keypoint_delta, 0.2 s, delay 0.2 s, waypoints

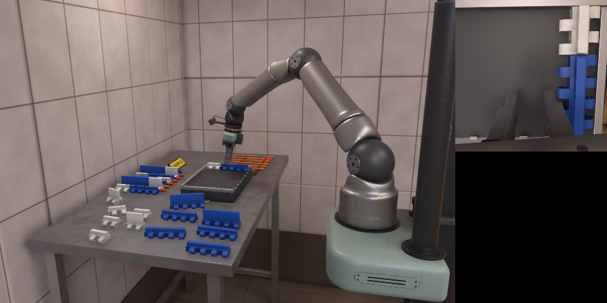R -8 408 1486, -16 99 4, 20 -1 98, 28. Base. Camera 507, -1 24 97, 100 2 0

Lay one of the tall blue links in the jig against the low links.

R442511374494497491480498492 B500500500
